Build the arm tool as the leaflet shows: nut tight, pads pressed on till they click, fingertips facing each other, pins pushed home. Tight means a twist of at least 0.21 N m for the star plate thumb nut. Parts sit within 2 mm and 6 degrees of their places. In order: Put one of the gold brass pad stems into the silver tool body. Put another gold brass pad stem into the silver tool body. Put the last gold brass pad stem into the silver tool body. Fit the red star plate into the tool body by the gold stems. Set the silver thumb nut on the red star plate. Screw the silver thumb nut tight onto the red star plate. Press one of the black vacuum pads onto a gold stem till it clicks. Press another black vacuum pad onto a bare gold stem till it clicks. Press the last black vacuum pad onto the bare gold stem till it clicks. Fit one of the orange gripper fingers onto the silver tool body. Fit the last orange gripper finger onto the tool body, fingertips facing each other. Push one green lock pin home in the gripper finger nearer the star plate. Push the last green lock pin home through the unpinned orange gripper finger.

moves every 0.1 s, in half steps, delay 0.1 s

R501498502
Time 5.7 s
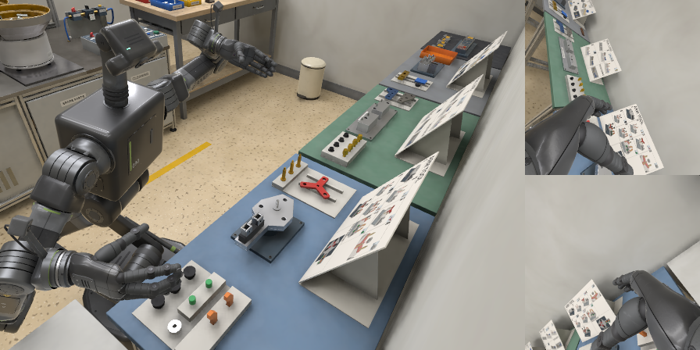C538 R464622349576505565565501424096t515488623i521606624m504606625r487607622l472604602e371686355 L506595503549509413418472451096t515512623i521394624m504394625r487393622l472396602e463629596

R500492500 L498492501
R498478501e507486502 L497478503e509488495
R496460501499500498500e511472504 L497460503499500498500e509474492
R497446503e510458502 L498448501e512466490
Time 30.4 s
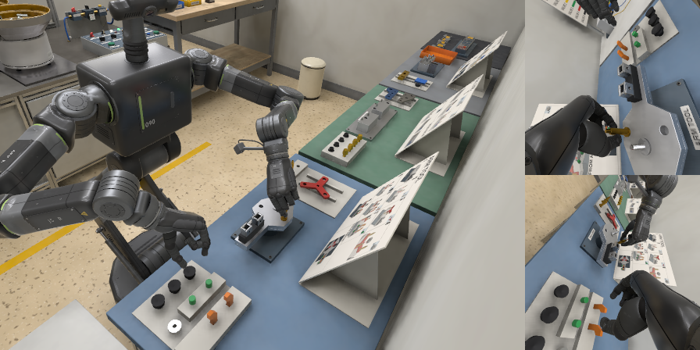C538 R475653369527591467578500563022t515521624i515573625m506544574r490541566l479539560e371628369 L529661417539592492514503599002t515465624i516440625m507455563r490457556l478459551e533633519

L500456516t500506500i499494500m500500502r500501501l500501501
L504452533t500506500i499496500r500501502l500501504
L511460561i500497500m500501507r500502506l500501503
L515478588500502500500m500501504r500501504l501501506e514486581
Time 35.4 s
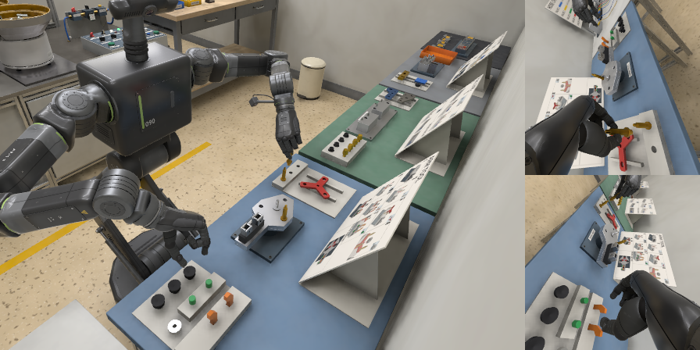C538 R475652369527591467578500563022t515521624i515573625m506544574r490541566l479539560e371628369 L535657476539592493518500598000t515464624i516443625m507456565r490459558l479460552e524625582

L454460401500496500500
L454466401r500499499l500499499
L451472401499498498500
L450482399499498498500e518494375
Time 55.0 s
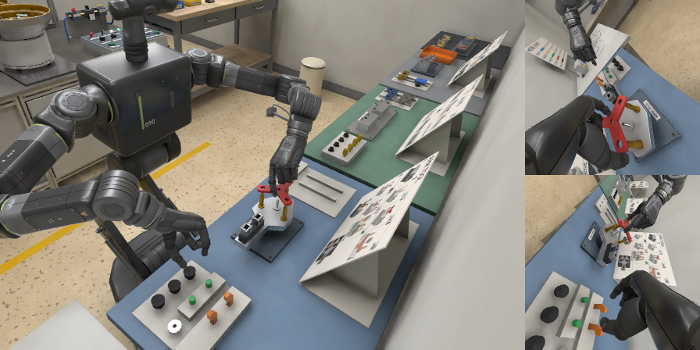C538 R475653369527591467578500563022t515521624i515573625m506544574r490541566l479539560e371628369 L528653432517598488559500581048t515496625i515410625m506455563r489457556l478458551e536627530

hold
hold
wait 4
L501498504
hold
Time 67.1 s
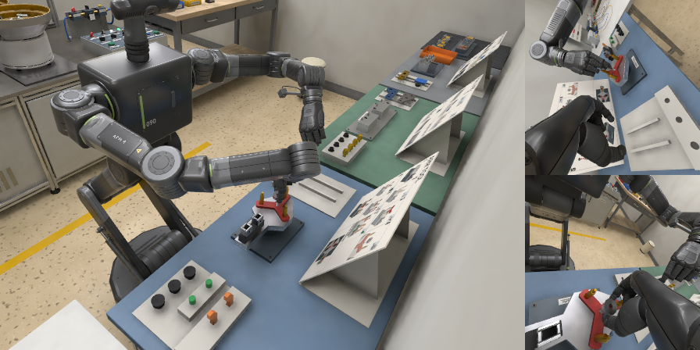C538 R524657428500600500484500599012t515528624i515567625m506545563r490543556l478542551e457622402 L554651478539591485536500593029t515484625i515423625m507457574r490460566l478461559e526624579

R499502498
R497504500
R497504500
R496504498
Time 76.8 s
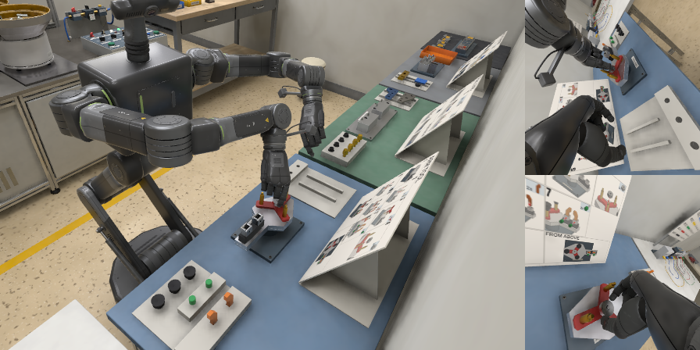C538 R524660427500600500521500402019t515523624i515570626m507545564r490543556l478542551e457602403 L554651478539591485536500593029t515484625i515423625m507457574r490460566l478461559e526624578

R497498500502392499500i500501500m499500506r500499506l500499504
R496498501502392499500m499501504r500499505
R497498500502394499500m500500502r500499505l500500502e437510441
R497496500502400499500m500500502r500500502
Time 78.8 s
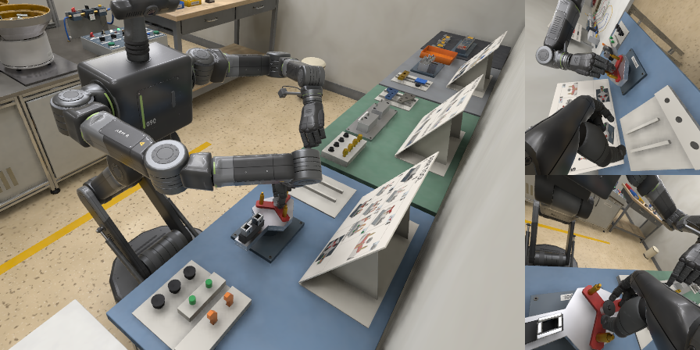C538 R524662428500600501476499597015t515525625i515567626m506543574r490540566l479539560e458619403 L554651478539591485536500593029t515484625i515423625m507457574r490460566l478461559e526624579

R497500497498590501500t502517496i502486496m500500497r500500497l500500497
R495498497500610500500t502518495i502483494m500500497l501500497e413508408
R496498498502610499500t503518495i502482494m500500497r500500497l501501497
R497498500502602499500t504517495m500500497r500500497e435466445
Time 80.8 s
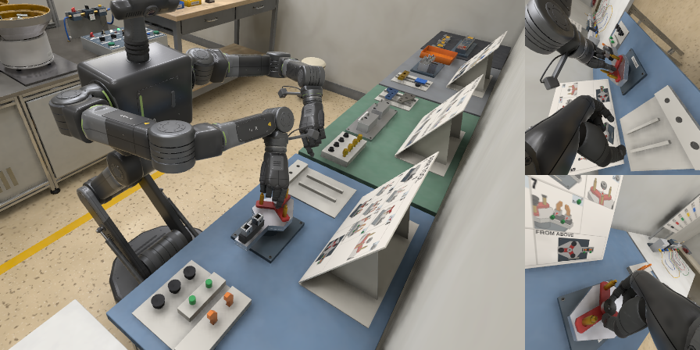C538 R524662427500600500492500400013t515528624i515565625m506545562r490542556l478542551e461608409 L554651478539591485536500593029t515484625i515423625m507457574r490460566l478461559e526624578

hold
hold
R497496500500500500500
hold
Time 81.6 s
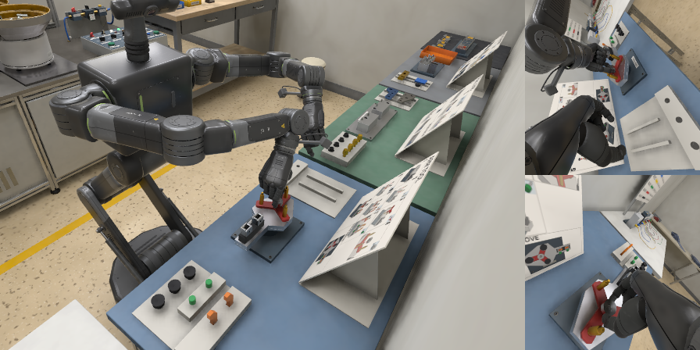C538 R524662427500600500464500407013t515527624i515565625m506545562r490543556l478542550e464608415 L554651478539591485536500593029t515484625i515423625m507457574r490460566l478461559e526624578

R497482500500476500500t500499500i500501500r500499500
R497486500502444499500t500498500i500501500
R497494500502412499500t500497500i500502500e464472439
R496498498500394500500i500504500
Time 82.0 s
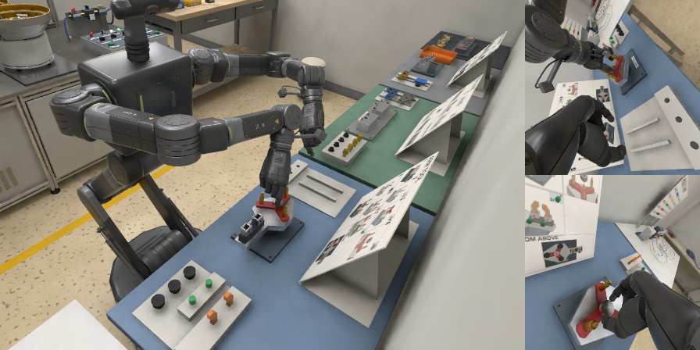C538 R525660428500600500492500400016t515525624i515568626m506545562r490542556l478542550e462606411 L554651478539591485536500593029t515484625i515423625m507457574r490460566l478461559e526624579

R494498499500392500500t500498500m500499502r500500502l500499501
R496498501500392500500m500499506l501497503e441488427
R497498500502392499500m500498507r500499506l500499504
R497498500502392499500m500499507r500499504l500499503e432500432
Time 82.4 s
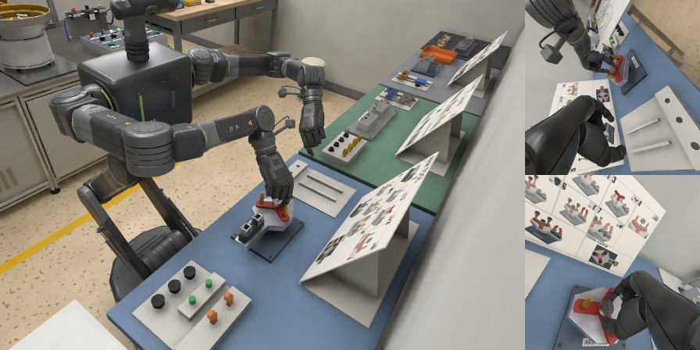C538 R524660428499600500565500424019t515523624i515571626m506544567r490542558l478540552e451601395 L554651478539591485536500593029t515484625i515423625m507457574r490460566l478461559e526624578

R497500500502392499500m500500502l500499506
R497498500502400499500m500500502r500500502
R499498498502408499500m500500502e455512464
R499498498502412499500r500500502
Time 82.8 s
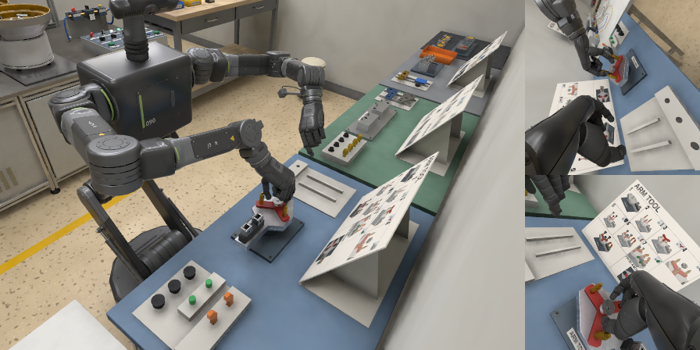C538 R524660428499600499599501488019t515523624i515571626m506543571r490541562l478539559e438603383 L554651478539591485536500593029t515484625i515423625m507457574r490460566l478461559e526623579

R500496497502416499500m500500502r500500502
R499498498503420500500m500501502
R499498498502420499500r500500502
R499498498502418499500e519560511
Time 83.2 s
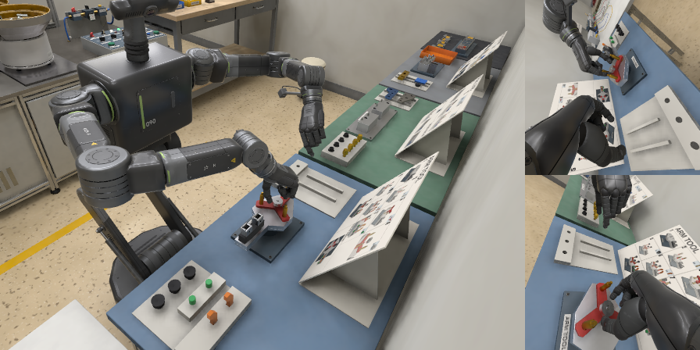C538 R524660428500600500588501547019t515523624i515571626m507543574r490541565l478539559e434607379 L554651478539591485536500593029t515484625i515423625m507457574r490460566l478461559e526624579

R499498498500414500500
R497500500500406500500
R497500500500398500500
R497498500500394500500
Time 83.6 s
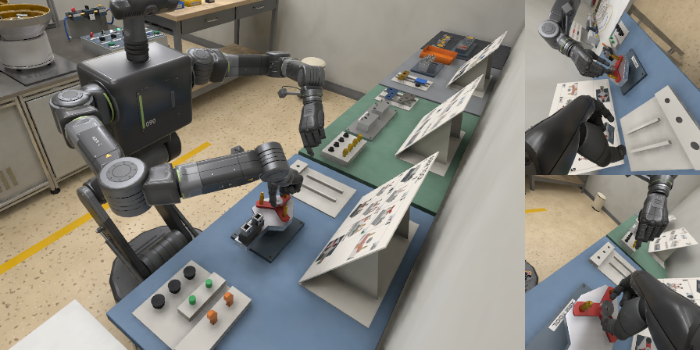C538 R524660427500600500543500590020t515523624i515571626m507544574r490541566l478539559e441618384 L554651478539591485536500593029t515484625i515423625m507457574r490460566l478461559e526624579

R498500501500400500500t500503501i500495500
R497506500499424498500t500504501i500494500
R496510501499452498500t500504500i500494500
R495510497497478500500t500506500i500494500
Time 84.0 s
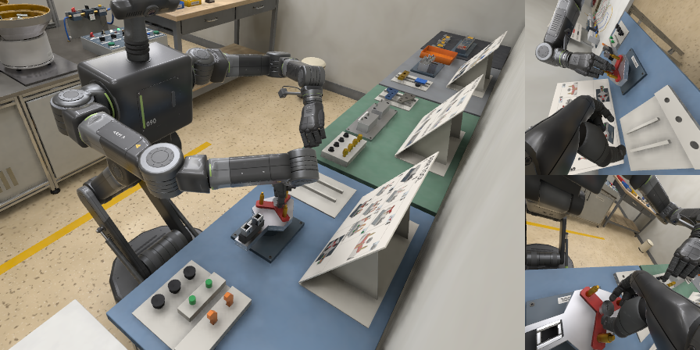C538 R525661428500600501482499598015t515525625i515567626m507544574r490541566l478539559e456619400 L555651478539591485536500593029t515484625i515423625m507457574r490460566l478461559e526624579

R496506498498506501500t500501500i500494500
R497502497498552501500t501506498i501494498e460504447
R497500497497592500500t502513496i502488496m500500497r500500498l501501498
R496498495499610498500t503520494i503483494r500500497l501501497
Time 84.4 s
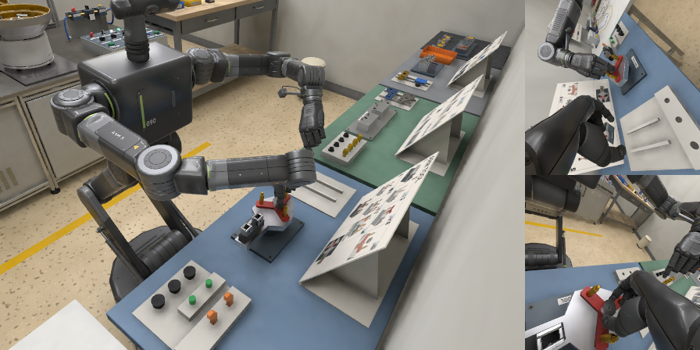C538 R524662428500600500499500600013t514526624i515565626m507544574r490541566l478539559e455619398 L554651478539591485536500593029t515484625i515423625m507457574r490460566l478461559e526624579

R496498498502610499500t503517495m500500497e417490423
R497498500502602499500i503482494m500500497r500500497l501500498e435464445
R497498500502594499500t502516496m500500497r500500497l500500498
R496496501502586499500m500500497l500500498
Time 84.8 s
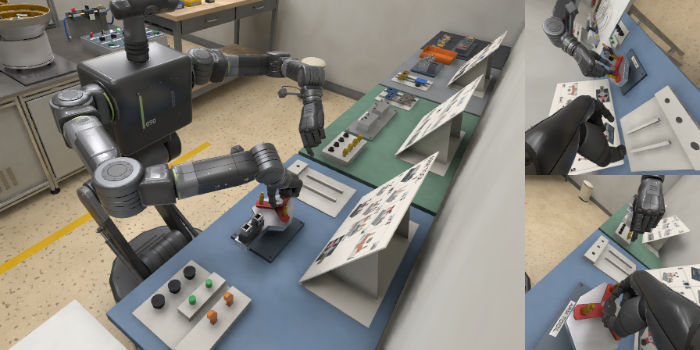C538 R525663427499600499568501574011t514528624i516565626m507544570r491541562l479540556e439617382 L554651478539591485536500593029t515484625i515423625m507457574r490460566l478461559e526624579

R496498501502584499500m500500497r499500497l500500498
R494498499502582499500
R494498499499584498500t504516495m500500497r500501497l500501498e505494503
R496498501499592498500e524528514
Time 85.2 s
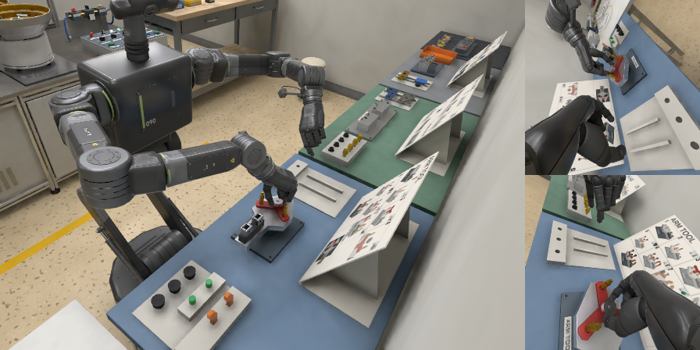C538 R524663427499600500597501523011t514529624i516566626m507544566r490540559l479540553e434608379 L554651478539591485536500593029t515484625i515423625m507457574r490460566l478461559e526623579

R496498501500602500500t504515496m500500497r500501498l500501498
R496498501500610500500
R497498503499614498500
R497498503499618498500m500501499r500501499l500501499e572482570
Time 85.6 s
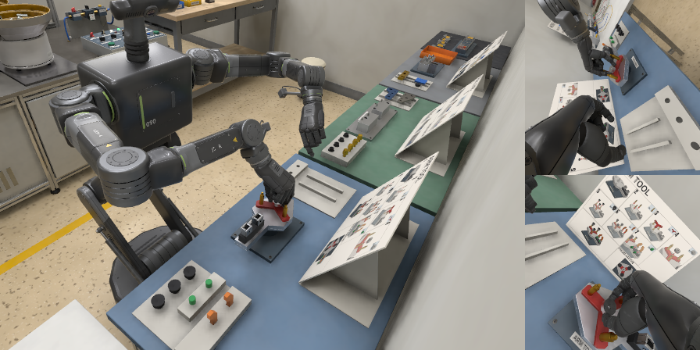C538 R524663427499600501588501452011t515528624i516566626m507544563r490542557l478541551e441611384 L554651478539591485536500593029t515484625i515423625m507457574r490460566l478461559e526624579

R498498501499616498500
R498498501498616501500e573484590
R498498501498616501500e565482594
R498496501497618500500
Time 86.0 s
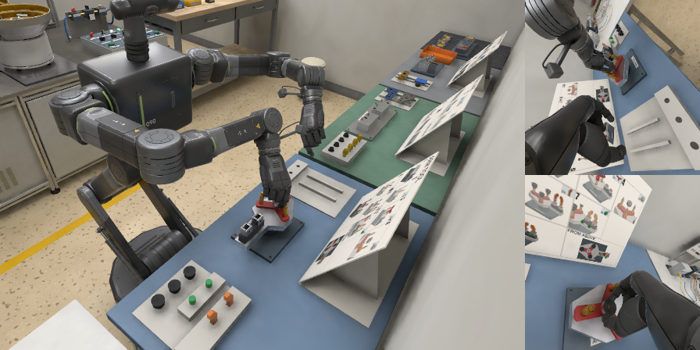C538 R524663427500600501524501403012t515528624i516565625m507545562r490542556l478542550e455609399 L554651478539591485536500593029t515484625i515423625m507457574r490460566l478461559e526624579

R497496500499606498500e545506582
R497496500499568498500
R497496500
hold
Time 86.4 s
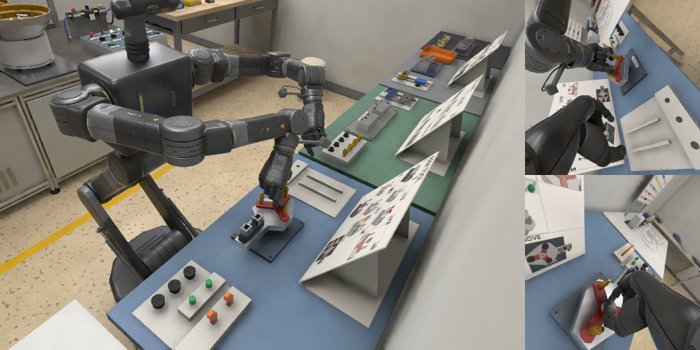C538 R524663427500600500464500407012t514528624i516565625m507545562r490542556l478542550e464608414 L554651478539591485536500593029t515484625i515423625m507457574r490460566l478461559e526624578

hold
R497494500500500500500t503512497i501488496
R497492500500498500500t501503499i500496499
R497488500500490500500t500499500i500501500
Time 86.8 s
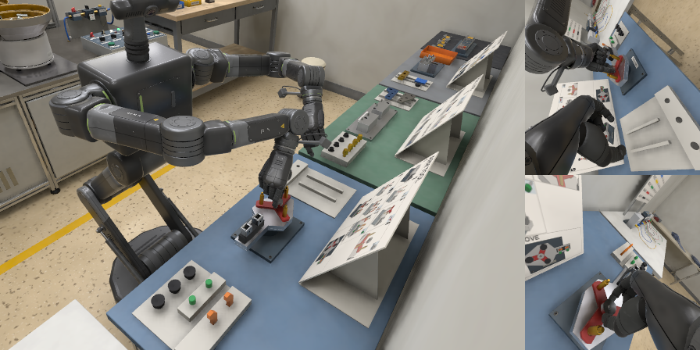C538 R524662427500600500464500407013t515528624i516565625m507545562r490542556l478542550e464608415 L554651478539591485536500593029t515484625i515423625m507457574r490460566l478461559e526624578

R497482500500476500500t499499500
R497484500500444500500t500498500i501501500e480474465
R497494500500412500500t500497500i501502500e464468442
R496498498500396500500t500496500i500504500m500499503r500499502l500499502
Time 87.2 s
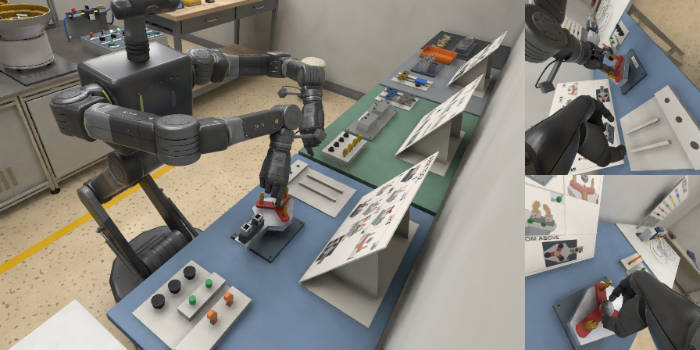C538 R524660428500600500493500400015t515526624i516567625m507545562r490542556l478542550e462605411 L554651478539591485536500593029t515484625i515423625m507457574r490460566l478461559e526624579

R496498498502394499500i499504500m500498507r500499503l500499503
R497498500502392499500m500499508r500498507l501498506e438488424
R497498500502392499500m500499507l501499503
R497498500500394500500m500500505
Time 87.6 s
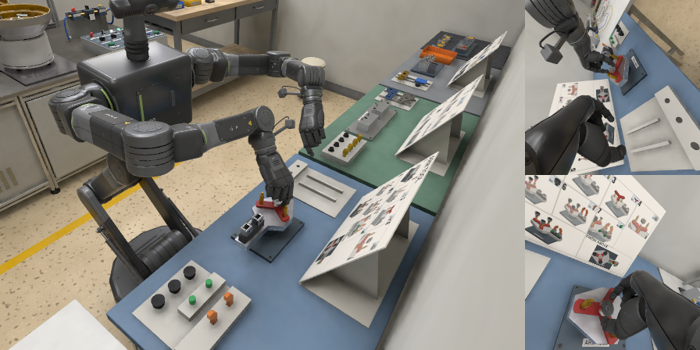C538 R524660427500600500565500424020t515522624i515571626m507543570r490540561l478540555e451601395 L554651478539591485536500593029t515484625i515423625m507457574r490460566l478461559e526623579

R497500500500394500500r500501503l500500502e439516441
R497498500502400499500r500500502
R497498500502406499500r500500502e457508466
R499496498502412499500l500500502
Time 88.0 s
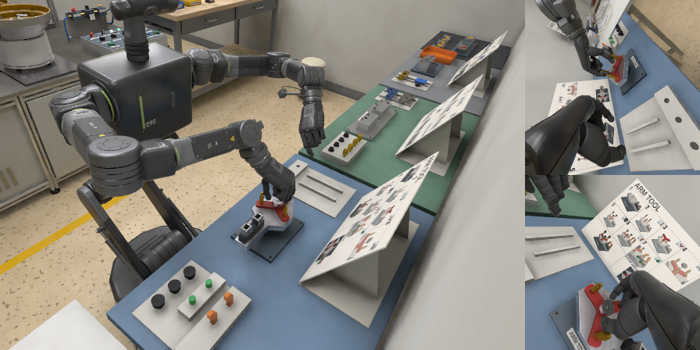C538 R524660428500600499599500488020t515522624i515571626m507543574r490540565l478540557e438603383 L554651478539591485536500593029t515484625i515423625m507457574r490460566l478461559e526624579

R499496498502416499500
R499500498503420500500r500500501
R500498497503420500500l501499501
R499498498502418499500e522562511
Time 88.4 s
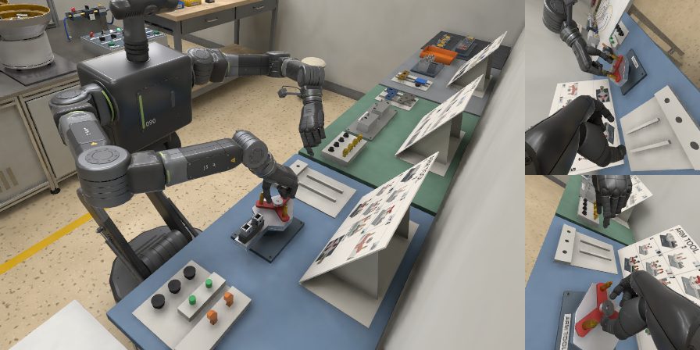C538 R524660428500600499588501547020t515522624i515571626m507543574r490540566l478540559e434607379 L554651478539591485536500593029t515484625i515423625m507457574r490460566l478461559e526624579

R497500500500414500500
R497500500500406500500
R497498500500398500500
R497498500500394500500
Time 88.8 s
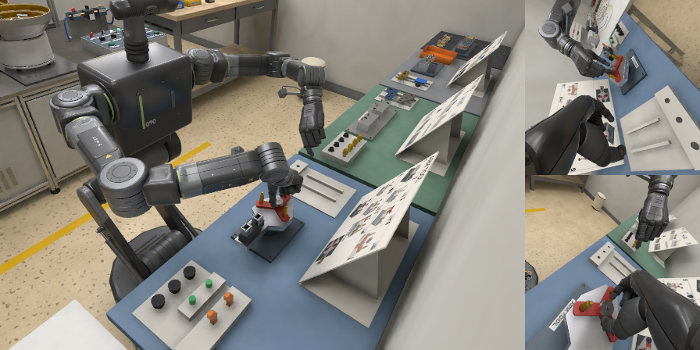C538 R524660427500600500543500590020t515522624i515571626m507543574r490540566l479539560e441618384 L554651478539591485536500593029t515484625i515423625m507457574r490460566l478461559e526624579

R498500501500400500500t500504500i499496500
R498506501500426500500t500505500i499495500
R496512501499452498500i500494500
R495510497497478500500t500499500i501494500
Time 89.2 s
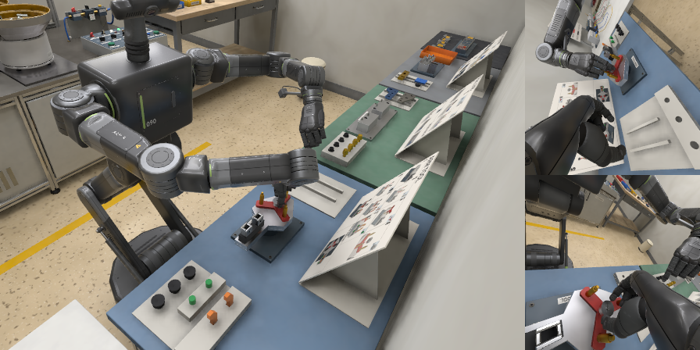C538 R525661428500600501482499598015t515525624i515568626m507543574r490540566l479539560e456619400 L555651478539591485536500593029t515484625i515423625m507457574r490460566l478461559e526624579

R495506497497506500500i500496500e498496494
R497502497497552500500t501506499i501494499r500500499e459502446
R497500497498590501500t502514497i502489496m500500497r500500497l500500498
R496498495500608500500t502519495i502483494
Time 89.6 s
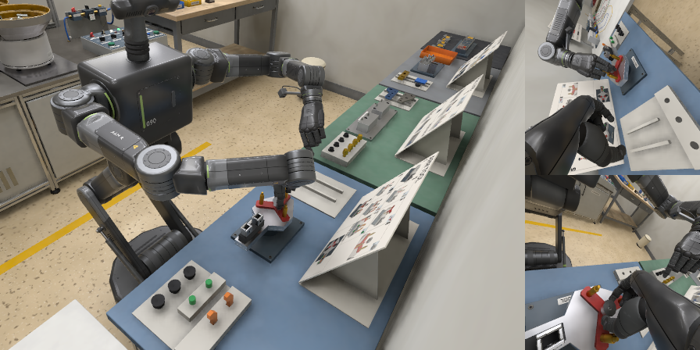C538 R524663428500600499500501600015t514525624i515566626m507543574r490540566l479539560e454619398 L554651478539591485536500593029t515484625i515423625m507457574r490460566l478461559e526624579

R497498497502610499500i502483494m500500497r500500497l501500497e420488423
R497496500500602497500i503482495m500500497r500500497
R497496500500594497500m500500497l501501497e450452461
R497496500502588499500i503482494m500500497r500500497
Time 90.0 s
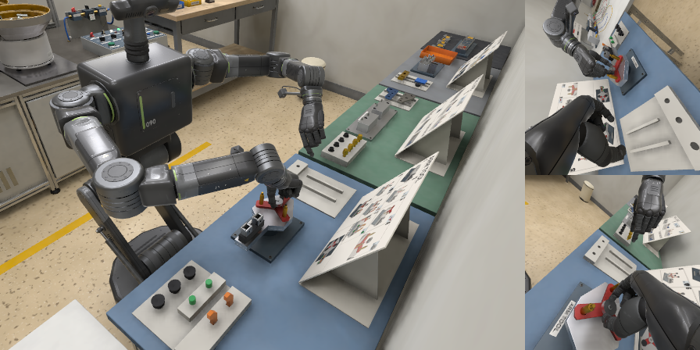C538 R524663428499600499567501574012t514527624i516566626m507543569r491540562l480539556e439617382 L554651478539591485536500593029t515484625i515423625m507457574r490460566l478461559e526624579

R494496499502584499500m500500497l500500498
R496498501502582499500t503516496m500500497r499500497l500500498e493474498
R496498501500584497500
R496496501499588498500m500501498r500501498l500501498
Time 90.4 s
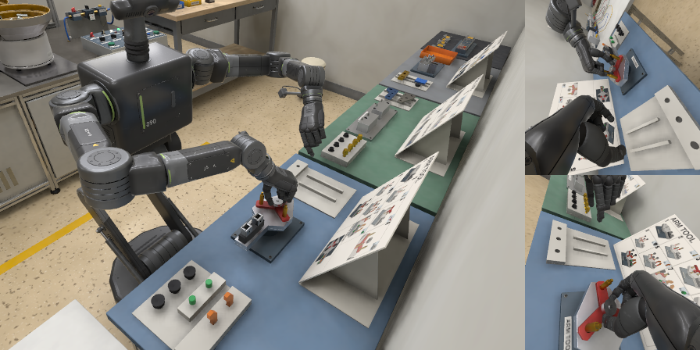C538 R525663427499600500597501523012t514527624i516566625m507543565r490540559l479540553e434608379 L554651478539591485536500593029t515484625i515423625m507457574r490460566l478461559e526624579

R496496501500592500500
R497498503500602500500
R497498503499612498500t502515496m500501498r499501499l500501499
R498496501499616498500e575494571
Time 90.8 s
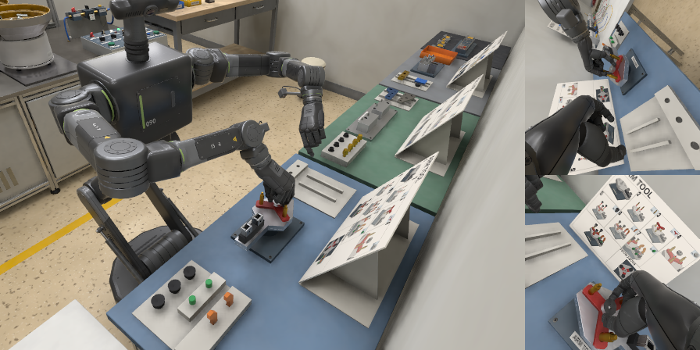C538 R524663427499600501590501456013t515528624i516566625m507544564r491541557l479540552e441606384 L554651478539591485536500593029t515484625i515423625m507457574r490460566l478461559e526624579

R498496501500616500500
R497496500498616501500r500502499e571506584
R497496500498618501500e566502591
R498496501497618500500
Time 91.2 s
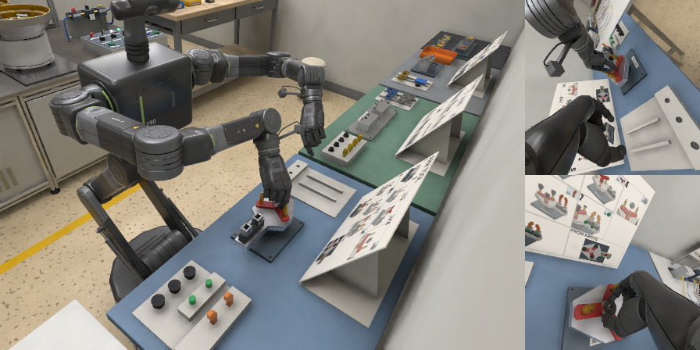C538 R524663427499600501527501404013t515527624i516566625m507545562r490542556l478541551e455606399 L554651478539591485536500593029t515484625i515423625m507457574r490460566l478461559e526624578

R498496501497612500500e549520586
R496496501499574498500
R497496500499532498500
R497496500
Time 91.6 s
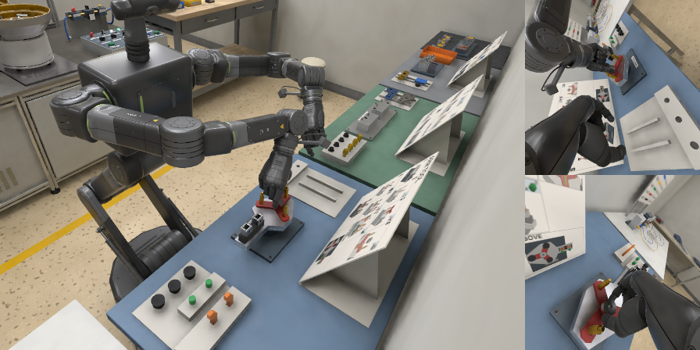C538 R524663427500600500465500406013t515527624i516566625m507545562r490543556l478541551e464609414 L555651478539591485536500593029t515484625i515423625m507457574r490460566l478461559e526624578

Rt502511497i501487497l500501500
Rt501507498i500492498
R497494500t500503499i500497499l500499500
R497492500500498500500t499500500i501500500l500499500
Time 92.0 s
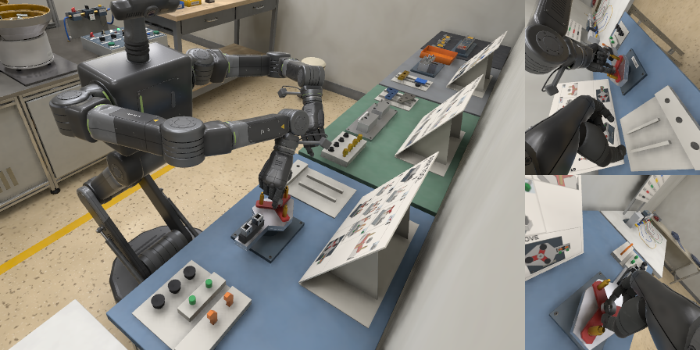C538 R524663427500600500464500407014t515527624i515566625m507545562r490543556l478542551e464609415 L554651478539591485536500593029t515484625i515423625m507457574r490460566l478461559e526624578

R497488500500490500500t500499500i501501500
R497484500500478500500t500498500i501501500e491478489
R497486500500448500500t500498500i500502500
R497492500500414500500t500497500i500502500
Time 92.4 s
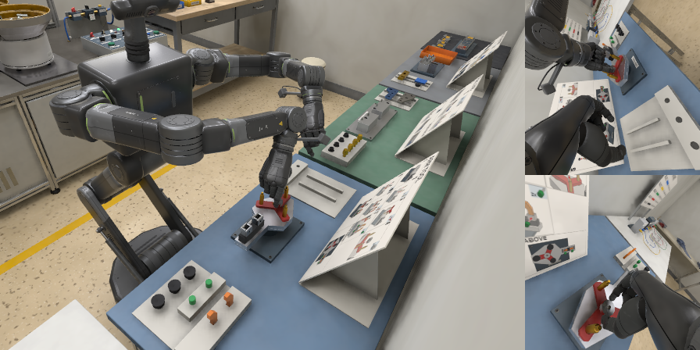C538 R524661428500600500475500403017t515525624i516568626m507545562r490543556l478541551e463607413 L554651478539591485536500593029t515484625i515423625m507457574r490460566l478461559e526624578

R496498498500396500500i500502500m500499505r500498504l500500503
R496498498500392500500i499502500m500498507r500499503l501499503e448482426
R497498500502392499500m499499508r500498507l501498506
R497498500502392499500m499500506r500500504e435494426
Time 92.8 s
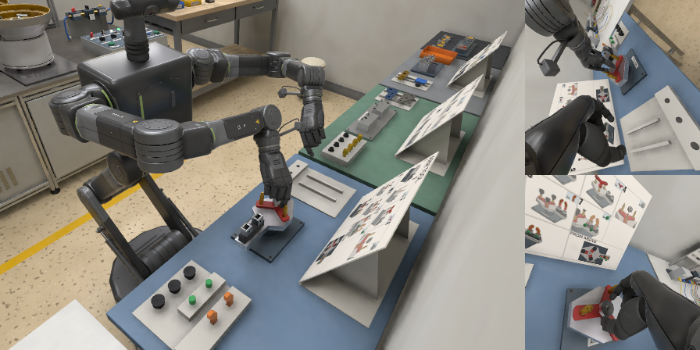C538 R524660427500600499547500412019t515523624i515571626m507544568r490542559l478540554e455602400 L554651478539591485536500593029t515484625i515423625m507457574r490460566l478461559e526624578

R497498500502394499500m500500502r500500504l500500503
R497498500500392500500m500500502r500500502l500500502e435508439
R497498500502398499500m500500502r500500502
R496498498502406499500e457508466
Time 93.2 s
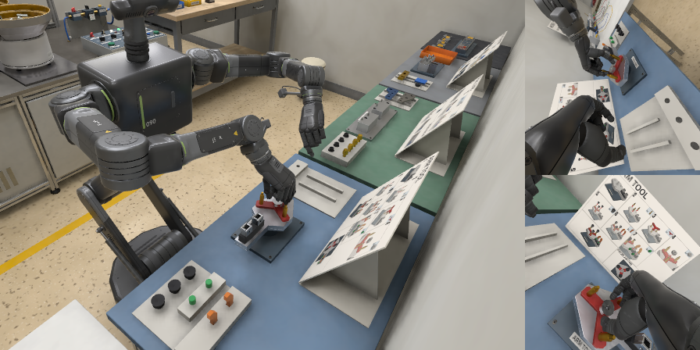C538 R524661428499600499595500470020t515522624i515572626m506543572r490541564l478539558e441602386 L554651478539591485536500593029t515484625i515423625m507457574r490460566l478461559e526624579

R499498498502412499500m500500502r500499501l501500501
R500496497502418499500r500499501
R499498498503420500500
R499498498503420500500
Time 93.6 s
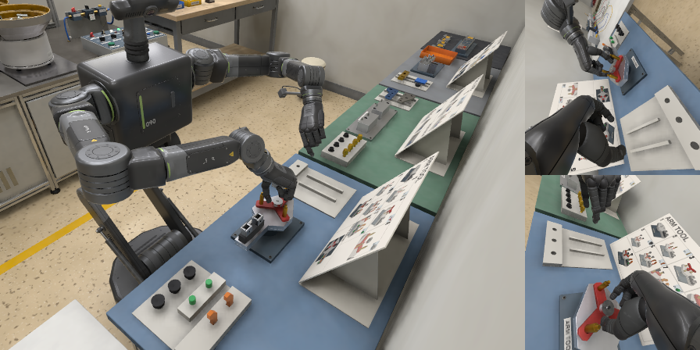C538 R524660428500600499595500532020t515522624i515572626m506543574r490540566l479539559e434605380 L554651478539591485536500593029t515484625i515423625m507457574r490460566l478461559e526624579

R499498498502416499500e522560511
R499500498500414500500
R497500500500406500500
R497498500500400500500
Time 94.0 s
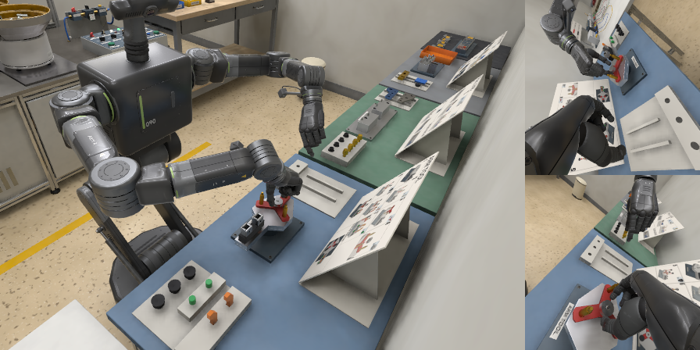C538 R524661427499600500560501580020t515522624i515572626m506543574r490540566l479539559e438616382 L554651478539591485536500593029t515484625i515423625m507457574r490460566l478461559e526624579

R497498500500394500500
R498500501499398498500t500503500i500496500
R497506503499422498500t500504500i500494500
R496510501500448500500t500504500i500494500
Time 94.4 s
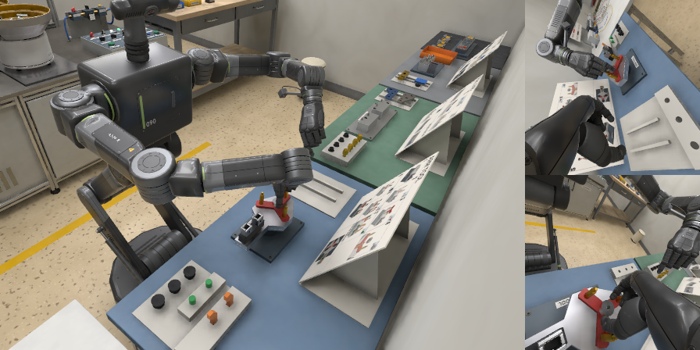C538 R525661428500600501492500600018t515524624i515570626m506543574r490540566l479539559e452619395 L554651478539591485536500593029t515484625i515423625m507457574r490460566l478461559e526624579

R495510497498476501500t500499500i500494500
R496506498497502500500t500501500i500498500
R497502497497548500500t500508499i501492498m500500499r500500499l500500499e461504449
R497500497497588500500t501515497i502486496m500500497r500500497l500500497
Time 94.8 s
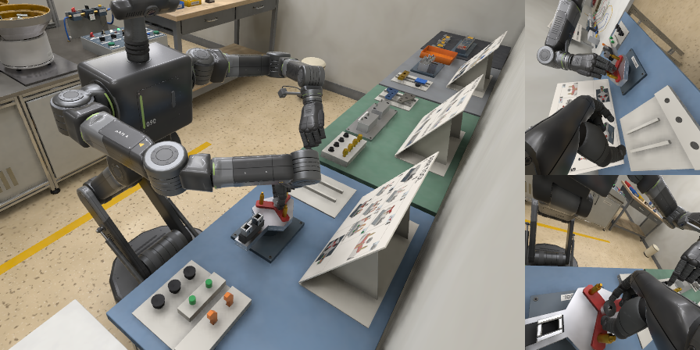C538 R524663428500600500482500598016t515524624i515566626m506543574r490540566l479539559e457619402 L554651478539591485536500593029t515484625i515423625m507457574r490460566l478461559e526624579

R496498495500608500500t502518495i503483494e417506410
R497498497502612499500m500500497r500500497l501500497e419490422
R496496498502602499500t504516496i503481494m500500497r500500497l501501498e432466442
R497496500500592497500m500500497l501501498
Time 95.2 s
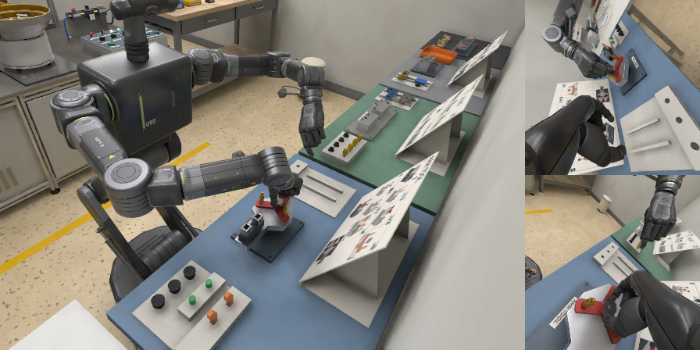C538 R524663427499600499554501584011t514528624i516565625m506543571r490540562l479539556e442619385 L554651478539591485536500593029t515484625i515423625m507457574r490460566l478461559e526624579

R497496500500586497500m500500497r500500497l500500498
R494496499502582499500m500500497l500500498
R494498499502582499500m500500497r500501497l500500498e492468496
R496498501500584500500
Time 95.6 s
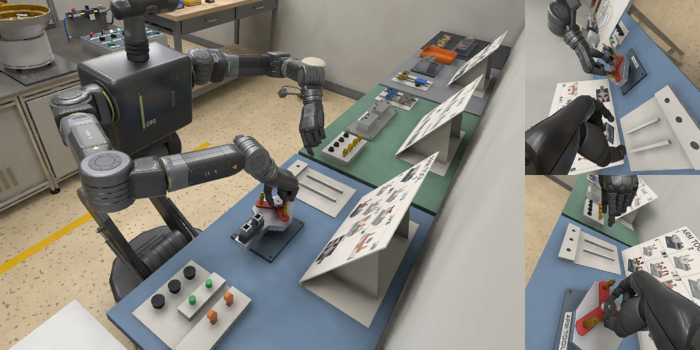C538 R524663427499600500592501538011t514528624i516565626m507543567r490540559l479540553e434610379 L554651478539591485536500593029t515484625i515423625m507457574r490460566l478461559e526624579

R496496501500588500500m500500497l500501498
R496496501499592498500m500501498r499501499
R496498501499600498500
R496498501500610500500
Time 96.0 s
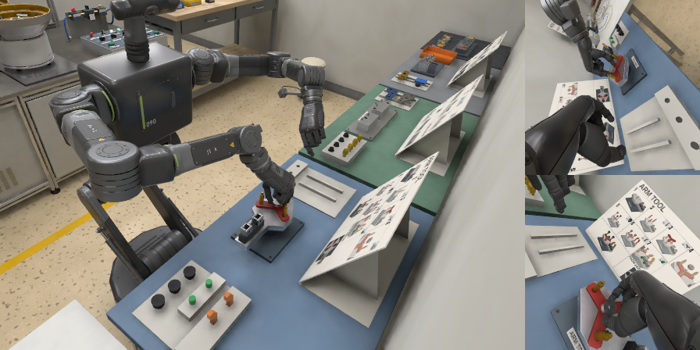C538 R524663427500600500597500476012t514528624i516565626m507544564r490541557l479541551e438606382 L554651478539591485536500593029t515484625i515423625m507457574r490460566l478461559e526624579

R496498501500616500500t504516496m500501499r500501499l500501500
R498498501498618501500e575496581
R498496501498618501500
R497496503497618500500e568506591
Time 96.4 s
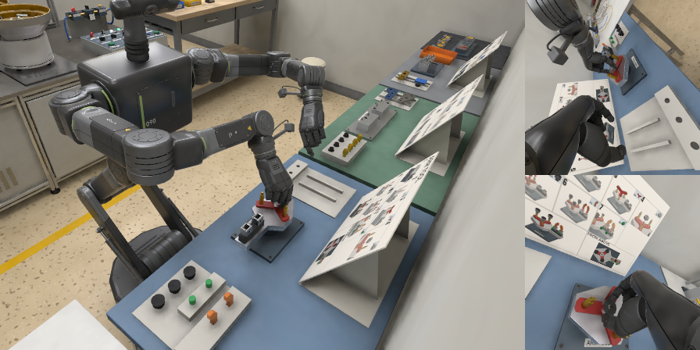C538 R524663427500600501549501413013t515527624i516565626m507545563r490542556l478542551e451605394 L554651478539591485536500593029t515484625i515423625m507457574r490460566l478461559e526623579

R497498503497616500500
R498496501498612501500e549516586
R497496503498580501500
R497496503497536500500
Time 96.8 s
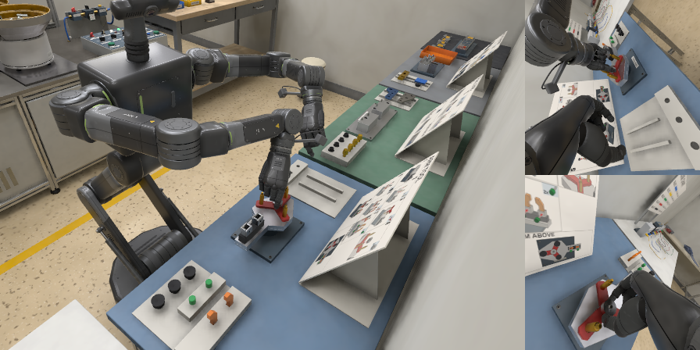C538 R524663427500600501471500404013t515527624i516565626m507545563r490542556l478542551e463608411 L554651478539591485536500593029t515484625i515423625m507457574r490460566l478461559e526624578

R497496500499508498500
hold
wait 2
R498496501500500500500
hold
